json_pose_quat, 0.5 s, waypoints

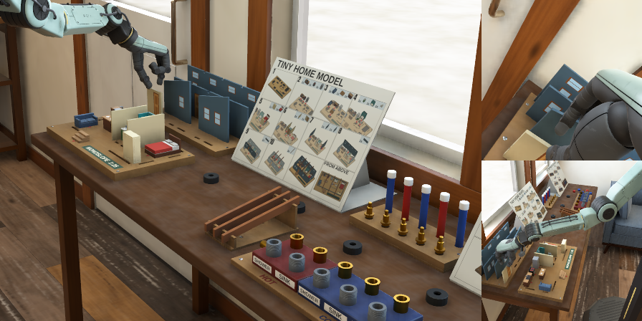R 147 753 111, 8 13 -99, 49 86 15, 7, tips 19 37 149, 21 74 150, 7 53 89, -13 48 79. Base. Camera 1340 -1194 721, -39 85 -36, 91 42 2
{"arm": {"position": [0.147, 0.753, 0.111], "rotation": [0.020, 0.255, 0.964, 0.074], "gripper": 0.007, "thumb": [0.019, 0.037, 0.149], "index": [0.021, 0.074, 0.150], "middle": [0.007, 0.053, 0.089], "ring": [-0.013, 0.048, 0.079]}, "base": [0.000, 0.000, 0.000]}

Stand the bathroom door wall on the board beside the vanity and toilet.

{"arm": {"position": [0.148, 0.752, 0.080], "rotation": [0.021, 0.254, 0.964, 0.075], "thumb": [0.020, 0.038, 0.149], "index": [0.020, 0.075, 0.150], "middle": [0.008, 0.052, 0.089]}}
